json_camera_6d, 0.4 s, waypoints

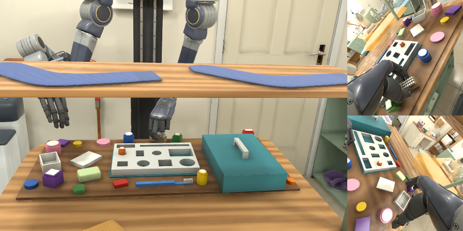R -370 6 1046, -4 93 36, 67 29 -69, 96, tips 15 -12 123, 21 106 124, 4 106 125, -13 107 122, -28 104 102. L -59 71 1213, -4 93 35, 39 -31 87, 19, tips 15 -27 124, 24 -61 126, 6 -61 125, -10 -40 63, -21 -40 57. Base. Camera 541, 4 -93 -35
{"right": {"position": [-0.370, 0.006, 1.046], "rotation": [0.744, -0.210, 0.634, 0.667, 0.290, -0.687], "gripper": 0.096, "thumb": [0.015, -0.012, 0.123], "index": [0.021, 0.106, 0.124], "middle": [0.004, 0.106, 0.125], "ring": [-0.013, 0.107, 0.122], "little": [-0.028, 0.104, 0.102]}, "left": {"position": [-0.059, 0.071, 1.213], "rotation": [-0.920, -0.175, 0.351, 0.390, -0.311, 0.866], "gripper": 0.019, "thumb": [0.015, -0.027, 0.124], "index": [0.024, -0.061, 0.126], "middle": [0.006, -0.061, 0.125], "ring": [-0.010, -0.040, 0.063], "little": [-0.021, -0.040, 0.057]}, "base": [0.000, 0.000, 0.000]}

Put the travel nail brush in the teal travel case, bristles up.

{"right": {"position": [-0.369, 0.006, 1.046], "rotation": [0.744, -0.210, 0.634, 0.667, 0.289, -0.687], "gripper": 0.096, "thumb": [0.015, -0.012, 0.123], "index": [0.021, 0.106, 0.124], "middle": [0.004, 0.106, 0.125], "ring": [-0.013, 0.107, 0.122], "little": [-0.028, 0.104, 0.102]}, "left": {"position": [-0.076, 0.049, 1.188], "rotation": [-0.951, -0.145, 0.274, 0.307, -0.327, 0.894], "gripper": 0.004, "thumb": [0.017, -0.044, 0.120], "index": [0.023, -0.053, 0.123], "middle": [0.006, -0.052, 0.122], "ring": [-0.010, -0.040, 0.058], "little": [-0.021, -0.040, 0.054]}, "base": [0.000, 0.000, 0.000]}
